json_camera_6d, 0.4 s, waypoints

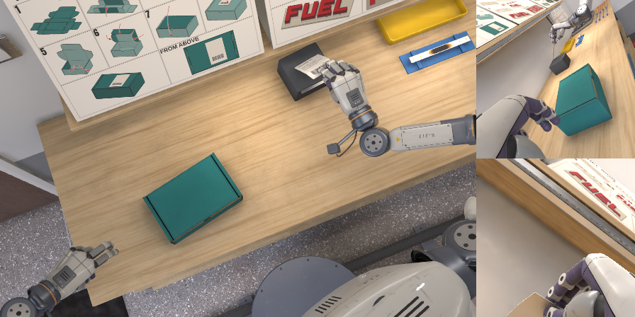R 216 -219 1240, -39 -60 70, -26 -66 -71, 0, tips 15 41 124, 22 52 125, 5 53 125, -12 49 121, -27 50 109. L -323 248 1158, 24 -3 97, -62 76 17, 70, tips 15 -4 125, 23 -90 125, 6 -89 125, -10 -40 66, -22 -39 59. Base. Camera 1332, -1 -24 -97
{"right": {"position": [0.216, -0.219, 1.240], "rotation": [-0.884, 0.457, -0.097, -0.262, -0.657, -0.707], "gripper": 0.000, "thumb": [0.015, 0.041, 0.124], "index": [0.022, 0.052, 0.125], "middle": [0.005, 0.053, 0.125], "ring": [-0.012, 0.049, 0.121], "little": [-0.027, 0.050, 0.109]}, "left": {"position": [-0.323, 0.248, 1.158], "rotation": [0.746, 0.644, -0.166, -0.621, 0.764, 0.173], "gripper": 0.070, "thumb": [0.015, -0.004, 0.125], "index": [0.023, -0.090, 0.125], "middle": [0.006, -0.089, 0.125], "ring": [-0.010, -0.040, 0.066], "little": [-0.022, -0.039, 0.059]}, "base": [0.000, 0.000, 0.000]}

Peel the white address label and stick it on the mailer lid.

{"right": {"position": [0.213, -0.217, 1.239], "rotation": [-0.884, 0.458, -0.098, -0.261, -0.656, -0.708], "gripper": 0.000, "thumb": [0.016, 0.052, 0.119], "index": [0.021, 0.043, 0.121], "middle": [0.005, 0.050, 0.124], "ring": [-0.012, 0.049, 0.121], "little": [-0.027, 0.050, 0.109]}, "left": {"position": [-0.321, 0.244, 1.159], "rotation": [0.746, 0.644, -0.166, -0.621, 0.764, 0.173], "gripper": 0.064, "thumb": [0.015, -0.008, 0.125], "index": [0.023, -0.084, 0.125], "middle": [0.006, -0.083, 0.125], "ring": [-0.010, -0.040, 0.065], "little": [-0.022, -0.039, 0.059]}, "base": [0.000, 0.000, 0.000]}
